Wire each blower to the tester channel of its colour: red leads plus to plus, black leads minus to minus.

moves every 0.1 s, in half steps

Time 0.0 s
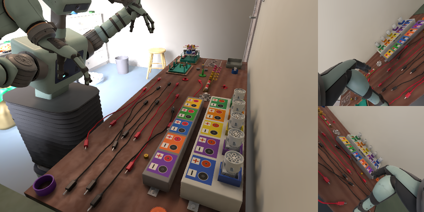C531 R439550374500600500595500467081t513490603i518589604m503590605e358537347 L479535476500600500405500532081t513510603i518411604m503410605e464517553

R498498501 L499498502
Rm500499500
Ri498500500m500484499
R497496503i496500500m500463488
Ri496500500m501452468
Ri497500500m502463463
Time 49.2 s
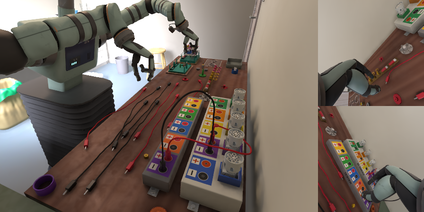C531 R489558390499596474597494477011t513522604i513556606m505536562e417524348 L541564492497598522401494514012t512478605i513444605m505463562e488512556

R539522539468488505500 L551550512532482495500
R538522537468490505500 L547554511530482495500
R536522537468490503500 L543558510530484495500
R536524537468488503500 L538562509532484495500
R536526537468488505500 L531566507532482495500e529534421
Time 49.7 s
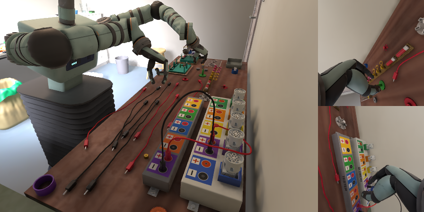C531 R500565399499584445599495489011t513522604i513556606m505536562e436526361 L553580496494587548400495496012t512478605i513444605m505463562e497518539

R534528536468488505500 L526570505531482493500
R533530534470490505500 L520572503531484493500
R530532531470490505500 L513572502530484495500
R524534526478492502500 L506564500520488496500
R516532518486494502500 L500548500510494497500
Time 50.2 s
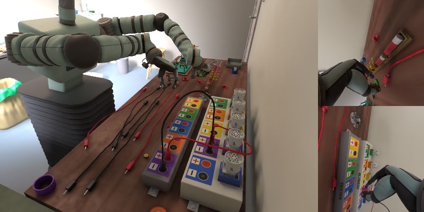C531 R509574407500567426600498499011t513522604i513556606m505536562e447531375 L558599497488574566402501481012t512478605i513444605m505463562e502531520

R505518509 L496524501
hold
hold
hold
hold
hold
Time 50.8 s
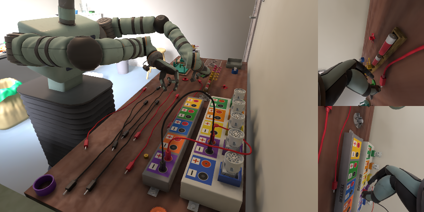C531 R510575407501566425600498500011t513522604i513556606m505536562e449533377 L558601497489573567402502481012t512478605i513444605m505463562e502533519

hold
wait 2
L496512501
L496526501
L498526501
L498518501502502499500
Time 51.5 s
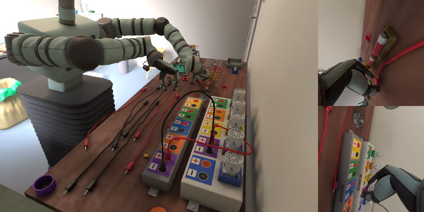C531 R510575407501566425600498500011t513522604i513556606m505536562e449533377 L558606498489573567402502481012t512478605i513444605m505463562e502536518

L496508501
Lt501499499
hold
hold
Lt502497500i500502500
L498496501t501496500i500504500
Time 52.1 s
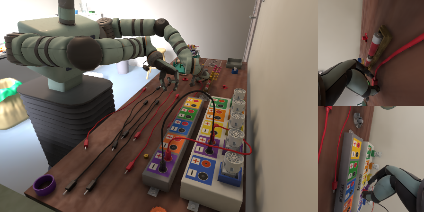C531 R510575407501566425600498500011t513522604i513556606m505536562e449533377 L558607498489573568402502482011t511477604i513444605m505463562e502537518

hold
Lt501496500i500505500
Lt501496500i500505500
Lt501496500i501505500
Lt501496500i501506500
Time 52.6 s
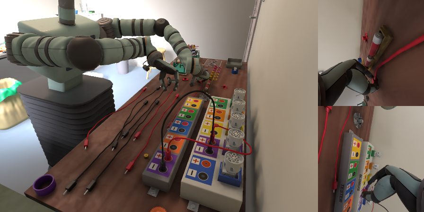C531 R510575407501566425600498500011t513522604i513556606m505536562e449533377 L558607498489573568402502482004t512472604i513449606m505463562e502537518

Lt501496500i501506500
Lt501497499i501506498
Lt501491497i502511496m500500498
Lt502485494i503516492m500500497
Lt502484494i503516493
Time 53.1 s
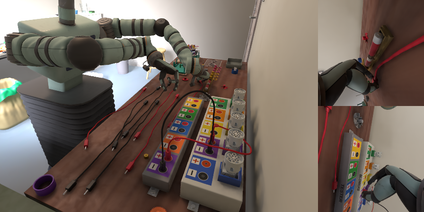C531 R510575407501566425600498500011t513522604i513556606m505536562e449533377 L558607498489573568402502482001t512471604i513451605m506463560e502537518

Lt502484494i503517493m500500497
Lm500500497
hold
Lm500500497
L496496499
L496492499
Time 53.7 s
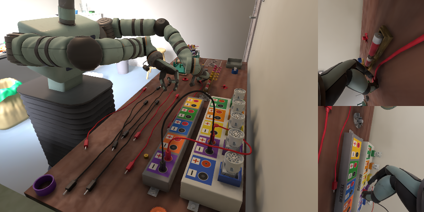C531 R510575407501566425600498500011t513522604i513556606m505536562e449533377 L558607498489573568402502482001t512471604i513451605m506463556e502537518

L498486501t502487496i503514495m500500498
Lt501492498i502509497m500500498
Lt501493498i501508497
Lm500499499
hold
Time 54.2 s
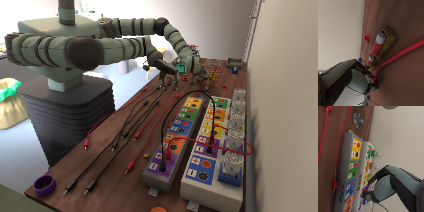C531 R510575407501566425600498500011t513522604i513556606m505536562e449533377 L558606498489573568402502482002t512471604i514451605m506462554e502536518

R498498499 L496492499t502491497i501509497
R498504499 L492474494t501490497i501510497
R496510499 L486452489500502500500m500500499
R496516501 L475430485500504500500
R496520501 L462416484502504501500
